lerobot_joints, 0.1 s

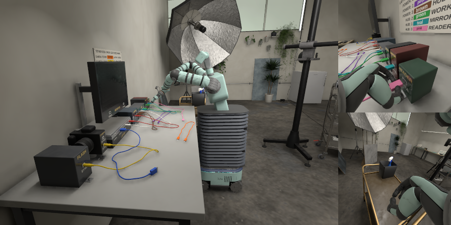R joints 142 84 -127 118 -144 148 -37, 440 -409 142, 29 -41 -87, -82 -57 0, 0, tips 14 32 91, 16 47 91, 5 37 62. L joints 124 24 -114 81 -142 105 -29, 653 57 44, 65 -4 -76, -8 -100 -1, 5, tips 17 -28 91, 15 -53 92, 5 -38 53. Torso joints 133. Base. Camera 315 1719 423, 10 -96 -27, -100 -9 -2
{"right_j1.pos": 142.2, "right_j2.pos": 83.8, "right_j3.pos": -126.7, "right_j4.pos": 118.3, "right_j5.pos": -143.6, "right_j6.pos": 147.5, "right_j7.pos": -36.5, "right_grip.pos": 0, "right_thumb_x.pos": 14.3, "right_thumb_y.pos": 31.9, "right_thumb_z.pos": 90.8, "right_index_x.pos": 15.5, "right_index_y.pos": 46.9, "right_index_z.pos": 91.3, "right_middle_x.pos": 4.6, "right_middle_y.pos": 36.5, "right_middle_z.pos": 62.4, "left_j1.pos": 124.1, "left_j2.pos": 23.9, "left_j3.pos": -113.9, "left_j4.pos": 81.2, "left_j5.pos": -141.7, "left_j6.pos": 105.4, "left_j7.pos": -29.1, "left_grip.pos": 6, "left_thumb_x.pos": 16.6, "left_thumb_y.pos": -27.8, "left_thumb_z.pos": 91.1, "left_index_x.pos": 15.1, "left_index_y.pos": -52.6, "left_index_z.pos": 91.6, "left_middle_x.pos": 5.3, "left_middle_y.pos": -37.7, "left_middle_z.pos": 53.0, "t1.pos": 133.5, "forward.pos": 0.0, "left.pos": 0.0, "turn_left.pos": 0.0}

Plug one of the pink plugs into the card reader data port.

{"right_j1.pos": 142.1, "right_j2.pos": 83.7, "right_j3.pos": -126.6, "right_j4.pos": 118.1, "right_j5.pos": -143.5, "right_j6.pos": 147.5, "right_j7.pos": -36.5, "right_grip.pos": 0, "right_thumb_x.pos": 14.2, "right_thumb_y.pos": 32.1, "right_thumb_z.pos": 90.7, "right_index_x.pos": 15.3, "right_index_y.pos": 47.0, "right_index_z.pos": 91.3, "right_middle_x.pos": 4.7, "right_middle_y.pos": 36.7, "right_middle_z.pos": 62.4, "left_j1.pos": 123.7, "left_j2.pos": 23.6, "left_j3.pos": -113.7, "left_j4.pos": 79.7, "left_j5.pos": -141.6, "left_j6.pos": 105.0, "left_j7.pos": -29.2, "left_grip.pos": 0, "left_thumb_x.pos": 19.2, "left_thumb_y.pos": -51.1, "left_thumb_z.pos": 75.0, "left_index_x.pos": 19.3, "left_index_y.pos": -30.9, "left_index_z.pos": 75.6, "left_middle_x.pos": 5.4, "left_middle_y.pos": -37.2, "left_middle_z.pos": 53.2, "t1.pos": 133.4, "forward.pos": 0.0, "left.pos": -0.2, "turn_left.pos": 0.0}
